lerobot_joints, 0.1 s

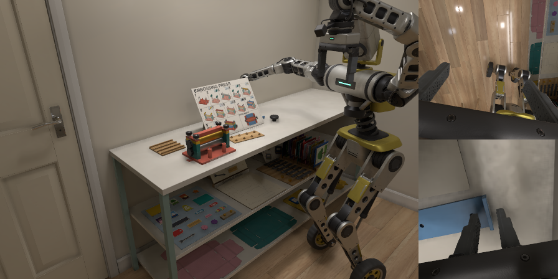R joints 48 95 -72 59 -74 71 -58, 256 -703 35, 0 0 -100, 34 -94 0, 26. L joints -34 146 51 58 129 -112 16, 458 317 442, 0 0 -100, 0 -100 0, 110. Torso joints 369. Base. Camera 1109 1042 622, -30 -88 -38, -94 34 -5
{"right_j1.pos": 47.7, "right_j2.pos": 94.7, "right_j3.pos": -71.9, "right_j4.pos": 59.0, "right_j5.pos": -74.1, "right_j6.pos": 71.3, "right_j7.pos": -57.7, "right_grip.pos": 24, "left_j1.pos": -33.6, "left_j2.pos": 146.4, "left_j3.pos": 51.3, "left_j4.pos": 57.7, "left_j5.pos": 128.9, "left_j6.pos": -112.4, "left_j7.pos": 16.0, "left_grip.pos": 100, "t1.pos": 368.5, "forward.pos": 0.0, "left.pos": 0.0, "turn_left.pos": 0.0}

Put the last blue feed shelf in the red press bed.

{"right_j1.pos": 46.5, "right_j2.pos": 93.7, "right_j3.pos": -73.2, "right_j4.pos": 58.5, "right_j5.pos": -73.2, "right_j6.pos": 68.9, "right_j7.pos": -57.9, "right_grip.pos": 24, "left_j1.pos": -33.6, "left_j2.pos": 146.4, "left_j3.pos": 51.3, "left_j4.pos": 57.7, "left_j5.pos": 128.9, "left_j6.pos": -112.4, "left_j7.pos": 16.0, "left_grip.pos": 100, "t1.pos": 368.6, "forward.pos": 0.0, "left.pos": 0.0, "turn_left.pos": 0.0}
